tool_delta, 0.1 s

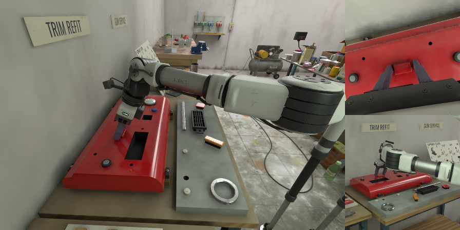R -166 340 467, -41 91 1, 3 0 100, 53. Base. Camera 1275, 1 51 86, 100 -3 0

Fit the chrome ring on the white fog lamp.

R503495473500500499535 B500500500
